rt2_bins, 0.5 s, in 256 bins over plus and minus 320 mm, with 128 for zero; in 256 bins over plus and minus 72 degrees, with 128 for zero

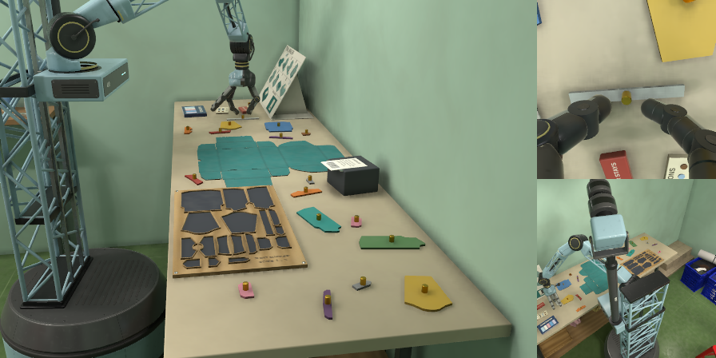R 577 526 35, 0 -1 -100, -100 0 0, 30, tips 0 -28 176, 30 125 157, 0 25 178, -30 125 157. Base. Camera 649 -1738 582, 2 93 -36, 100 -2 0

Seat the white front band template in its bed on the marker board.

0 128 128 124 128 128 128 205 128 128 128 128 128 128 128 128 128 128 128 128 128 128 128
